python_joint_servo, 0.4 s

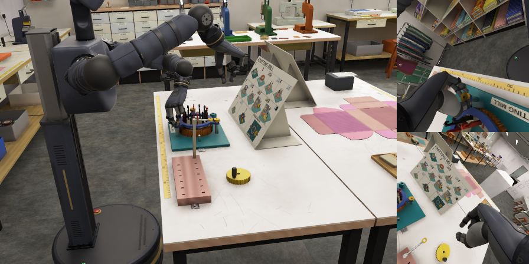R joints 129 68 -105 90 106 -74 -3, 547 -375 318, 0 0 -100, 91 42 0, 4, tips 15 33 125, 16 61 125, 6 43 74, -10 40 66, -21 39 59. L joints 74 13 -80 101 94 -65 -46, 383 -124 77, 14 -10 -98, 59 81 0, 15, tips 21 -32 124, 25 -62 126, 5 -61 124, -10 -41 57, -21 -41 52. Torso joints 633. Base. Camera 349 -1447 629, 8 91 -41, 99 -11 -3
right.servo_j([2.248, 1.183, -1.836, 1.563, 1.848, -1.291, -0.044])
right.gripper.move(0.004)
right.move_thumb(0.015, 0.033, 0.125)
right.move_index(0.016, 0.061, 0.125)
right.move_middle(0.006, 0.043, 0.074)
right.move_ring(-0.010, 0.040, 0.066)
right.move_little(-0.021, 0.039, 0.059)
left.servo_j([1.295, 0.219, -1.392, 1.756, 1.642, -1.140, -0.811])
left.gripper.move(0.015)
left.move_thumb(0.021, -0.032, 0.124)
left.move_index(0.025, -0.062, 0.126)
left.move_middle(0.005, -0.061, 0.124)
left.move_ring(-0.010, -0.041, 0.057)
left.move_little(-0.021, -0.041, 0.052)
torso.move(0.633)
base.move(0.000, 0.000, 0.000)

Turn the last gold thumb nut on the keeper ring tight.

right.servo_j([2.247, 1.183, -1.836, 1.562, 1.848, -1.291, -0.045])
right.move_thumb(0.015, 0.032, 0.125)
right.move_index(0.015, 0.061, 0.126)
right.move_ring(-0.010, 0.041, 0.065)
right.move_little(-0.022, 0.040, 0.059)
left.servo_j([1.292, 0.217, -1.392, 1.755, 1.641, -1.142, -0.815])
left.gripper.move(0.000)
left.move_thumb(0.015, -0.050, 0.118)
left.move_index(0.022, -0.050, 0.121)
left.move_middle(0.006, -0.055, 0.122)
left.move_ring(-0.010, -0.042, 0.056)
left.move_little(-0.021, -0.042, 0.052)
